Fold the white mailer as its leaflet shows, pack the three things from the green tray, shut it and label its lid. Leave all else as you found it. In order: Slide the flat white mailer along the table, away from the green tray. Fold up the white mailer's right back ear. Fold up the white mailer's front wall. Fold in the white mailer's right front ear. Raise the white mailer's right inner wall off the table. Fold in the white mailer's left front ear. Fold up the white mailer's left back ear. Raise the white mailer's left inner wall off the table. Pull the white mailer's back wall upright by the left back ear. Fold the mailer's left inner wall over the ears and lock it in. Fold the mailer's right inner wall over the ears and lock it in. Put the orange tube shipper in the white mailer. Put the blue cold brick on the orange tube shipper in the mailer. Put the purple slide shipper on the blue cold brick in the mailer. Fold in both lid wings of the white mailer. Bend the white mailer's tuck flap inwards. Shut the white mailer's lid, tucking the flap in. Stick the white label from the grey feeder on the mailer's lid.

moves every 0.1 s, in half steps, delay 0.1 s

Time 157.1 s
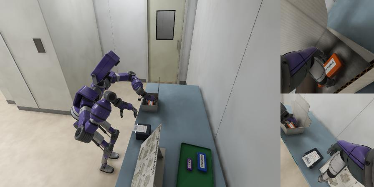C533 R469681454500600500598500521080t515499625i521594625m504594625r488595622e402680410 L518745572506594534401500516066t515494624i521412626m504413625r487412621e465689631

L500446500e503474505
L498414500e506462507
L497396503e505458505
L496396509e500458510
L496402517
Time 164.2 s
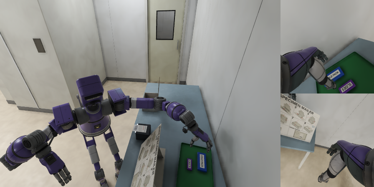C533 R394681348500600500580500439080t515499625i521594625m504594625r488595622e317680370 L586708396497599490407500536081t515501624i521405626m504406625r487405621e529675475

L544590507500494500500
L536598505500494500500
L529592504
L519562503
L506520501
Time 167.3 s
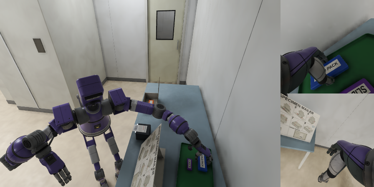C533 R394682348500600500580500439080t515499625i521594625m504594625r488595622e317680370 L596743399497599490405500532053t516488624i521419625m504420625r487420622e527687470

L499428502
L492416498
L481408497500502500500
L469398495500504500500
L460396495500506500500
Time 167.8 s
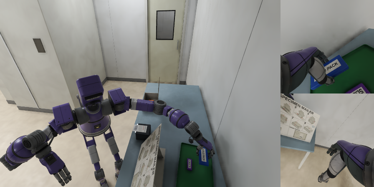C533 R394681348500600500580500439080t515499625i521594625m504594625r488595622e317680370 L594724398497599490405500532053t515488624i521419625m504420625r487420622e528680473

L455402492500506500500
L450412492500508500500
L442416490500510500500e502472510
L436422489501512498500e501470512
L425422488501516498500e500476509
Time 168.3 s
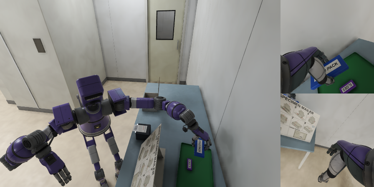C533 R394681348500600500580500439080t515499625i521594625m504594625r488595622e317680370 L580698396497599490408501539053t515488624i521419625m504420625r487420622e529671477

L421426488500518500500
L415432485498518499500
L414438484499520497500
L411444485501522498500
L411450485501522498500
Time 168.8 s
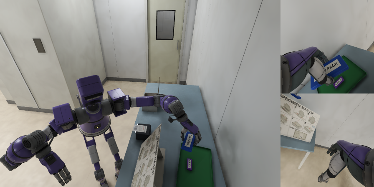C533 R394682348500600500580500439080t515499625i521594625m504594625r488595622e317680370 L558680392498599490416504554053t515488624i521420625m504420625r487420622e529667477

L409456484499522497500
L409458484499524497500
L406462485501526498500e500480479
L403464483501528498500
L400468484499530497500
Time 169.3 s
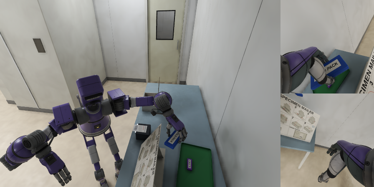C533 R394682348500600500580500439080t515499625i521594625m504594625r488595622e317680370 L534669388499600490429506570053t515488624i521420625m504420625r487420622e529663472

L398470483499532497500
L398476483499534497500
L401480482499532497500
L436488489499520497500
hold
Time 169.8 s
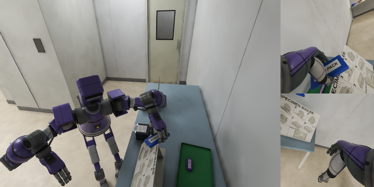C533 R394682348500600500580500439080t515499625i521594625m504594625r488595622e317680370 L509662384500599490452509587053t515488624i521420625m504420625r487420622e527661463

hold
hold
hold
hold
hold
hold
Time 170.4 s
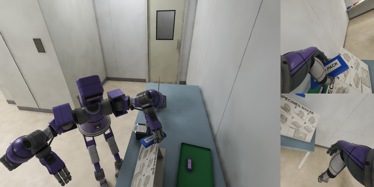C533 R394681348500600500580500439080t515499625i521594625m504594625r488595622e317680370 L508662384500599490453509588053t515488624i521420625m504420625r487420622e527661463

B499501503
B495503510
B490507520
B485510531
B480514542
B476517552
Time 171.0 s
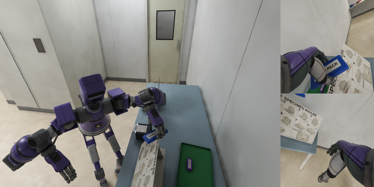C533 R403682354500600501583500445080t515499625i521594625m504594625r488595622e327680371 L514662397500599490447509584053t515488624i521420625m504420625r487420622e528661481

B472519560
L500498503 B469520567
B465522574
B462524579
B461525582
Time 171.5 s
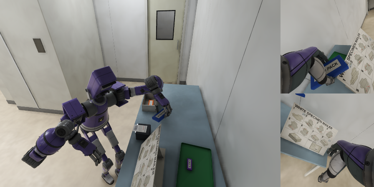C533 R428682373500600501593501463080t515499625i521594625m504594625r488595622e348680374 L528662438503599490431509572053t515488624i521420625m504420625r487420622e525661520

B460525583
B460525584
B462524580
Lt499488499i500506500m500505500r501503499 B464523577
B466522573
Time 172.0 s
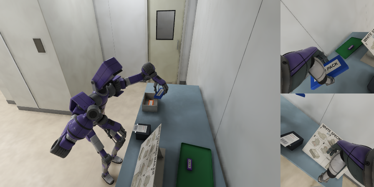C533 R457681415499600500600501495080t515499625i521594625m504594625r488595622e384680391 L531662508506599491411509545053t515488624i521420625m504420625r487420622e499661590

B468521568
B471519561
B475516552
B481513542
B486510532
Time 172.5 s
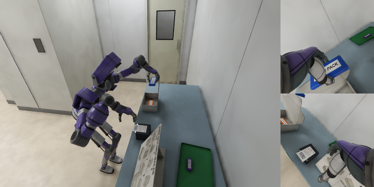C533 R468681445499600500599501516080t515499625i521594625m504594625r488595622e399680404 L521662552507599492404509526053t515488624i521420626m504420626r488420621e477661620

B491507521
B495503510
hold
hold
hold
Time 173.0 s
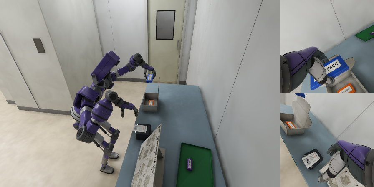C533 R470681454500600500597500523080t515499625i521594625m504594625r488595622e405680409 L515662565508599493402509520053t515488624i521420626m504420626r488420621e467661630

hold
hold
hold
hold
L502532528499498504500
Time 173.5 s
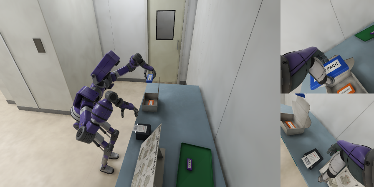C533 R470682454500600500597500523080t515499625i521594625m504594625r488595622e405680409 L516662564508599493402509520053t515488624i521420626m504420626r488420621e467661630

L502566557498498509500
L501582565496496509500
L501580555496496509500
L502582540498498509500
L504584530497498507500
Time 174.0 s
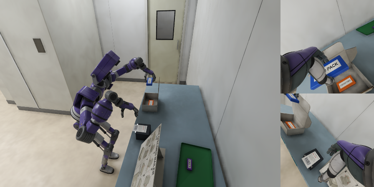C533 R470681455500600500597500523080t515499625i521594625m504594625r488595622e404680409 L516679577501600491401503517053t515488624i521420626m504420626r488420621e457668641

L503586522499498504500
L501584514
L502582498m501504499r500501500
L503588483
L504588471e509518492
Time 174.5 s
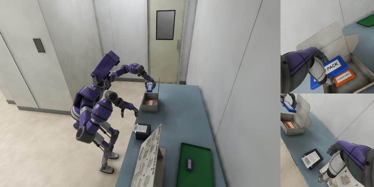C533 R470681454500600500597500523080t515499625i521594625m504594625r488595622e404680409 L517704579499599490401500516053t515488624i521420626m504420626r488420621e448675646

L505586464e514520489
L506582470
L504582481
L505578493
L504576497
